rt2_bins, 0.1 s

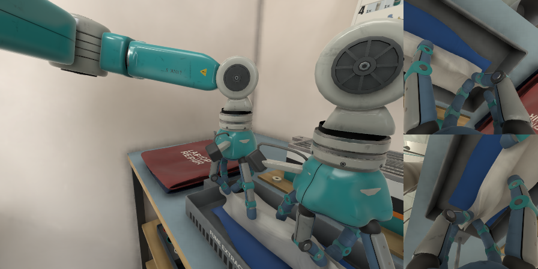R 378 58 71, 1 0 -100, 80 -60 0, 0, tips 0 -2 120, 75 0 122, 0 11 120, -40 0 123. L 449 220 67, 0 -1 -100, -80 60 0, 0, tips 0 11 120, 76 0 122, 0 -1 118, -41 0 123. Base. Head 39 15. Camera 150 59 271, 75 61 -26, 63 -78 0

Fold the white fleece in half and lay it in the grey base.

0 127 129 127 128 128 128 255 128 128 128 128 128 128 128 128 128 128 128 128 126 128 127 128 128 128 255 128 128 128 128 128 128 128 128 128 128 128 128 128 128 128 128 128
